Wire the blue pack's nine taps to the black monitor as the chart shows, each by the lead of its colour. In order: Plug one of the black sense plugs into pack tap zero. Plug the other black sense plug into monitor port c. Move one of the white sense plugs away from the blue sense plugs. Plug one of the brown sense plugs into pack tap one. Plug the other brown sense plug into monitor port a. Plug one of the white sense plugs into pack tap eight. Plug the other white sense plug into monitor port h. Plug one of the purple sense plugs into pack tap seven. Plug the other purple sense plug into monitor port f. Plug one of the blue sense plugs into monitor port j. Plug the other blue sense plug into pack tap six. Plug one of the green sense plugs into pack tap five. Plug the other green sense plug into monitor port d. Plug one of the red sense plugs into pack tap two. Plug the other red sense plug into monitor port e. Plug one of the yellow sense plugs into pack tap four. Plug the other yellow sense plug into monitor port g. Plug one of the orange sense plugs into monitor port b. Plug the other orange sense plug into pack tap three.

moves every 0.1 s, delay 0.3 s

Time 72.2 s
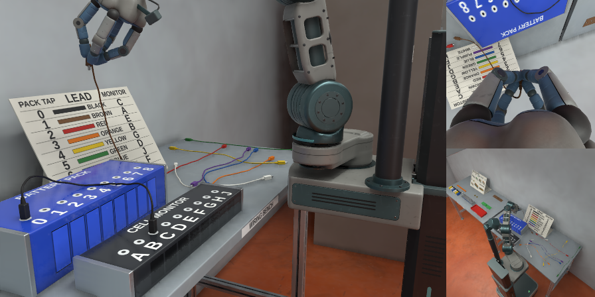C513 R432501459445583505417445488004t500493656i510500657m500517655r483500655e537464465

R487536458509496501500
R489538459509495501500
R492540461509495501500
R496540463509495501500
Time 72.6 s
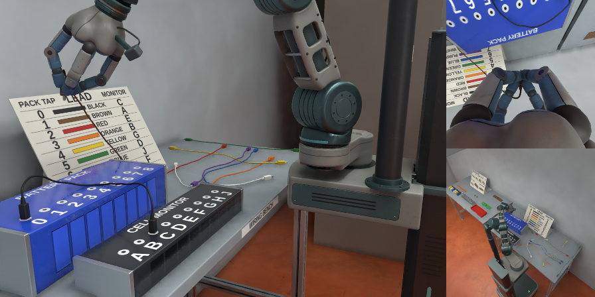C513 R425516440444582512419447475004t500493656i510500657m500517655r483500655e527470453

R500539465508496501500
R503538468506497501500
R506533475505498500500
R507527481503499500500
